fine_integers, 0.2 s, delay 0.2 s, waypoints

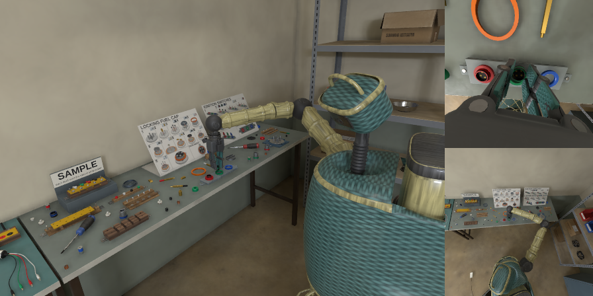R 756 -226 56, 0 0 -100, -38 -92 0, 25. Base. Camera -51 908 735, 51 -76 -39, -84 -54 -6
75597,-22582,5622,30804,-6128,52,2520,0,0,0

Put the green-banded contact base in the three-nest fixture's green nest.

75112,-22324,5591,30805,-6128,55,1959,22,0,10
